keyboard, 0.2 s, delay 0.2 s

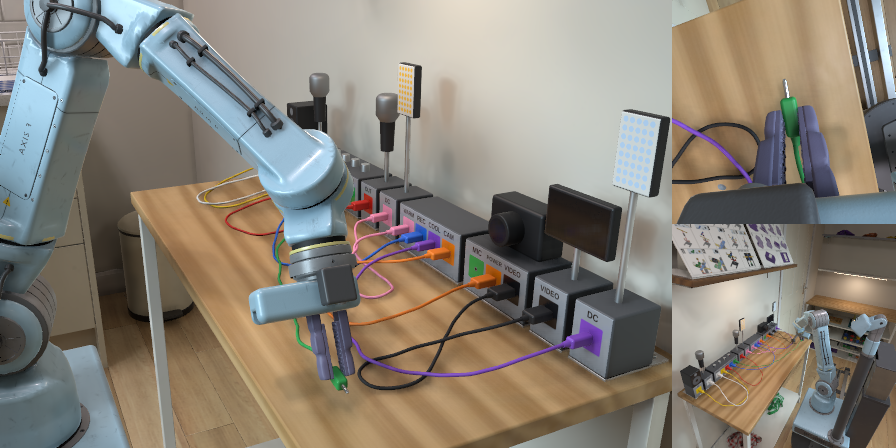R 2 368 605, 18 87 -46, -94 0 -35, 11. Base. Camera 1211, 0 34 94, 100 1 0

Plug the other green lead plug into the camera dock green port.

> d17 r5 w27 q12 x11
